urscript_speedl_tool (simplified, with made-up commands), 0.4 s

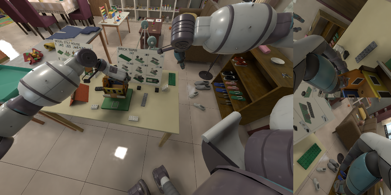R 215 366 507, 42 91 -4, 9 0 100, 14, tips 22 34 153, 23 82 155, 9 54 92. L -155 474 466, 6 91 42, -99 1 13, 0, tips 21 -48 153, 34 -69 154, 9 -68 155. Base. Head -30 55. Camera 651, 0 82 57, 100 0 0

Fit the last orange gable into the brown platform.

right: speedl(in_tool([0.000, 0.000, 0.000, 0.00, 0.00, 0.00]), a=5)
right: rq_move(225)
right: set_thumb([0.000, 0.000, 0.000])
right: set_index([0.000, 0.000, 0.000])
right: set_middle([0.000, 0.000, 0.000])
left: speedl(in_tool([0.000, 0.000, 0.000, 0.00, 0.00, 0.00]), a=5)
left: rq_move(239)
left: set_thumb([0.000, 0.023, 0.003])
left: set_index([0.001, -0.017, 0.003])
left: set_middle([0.001, -0.017, 0.004])
set_base([0.000, 0.000, 0.000])
set_head([0.00, 0.00])
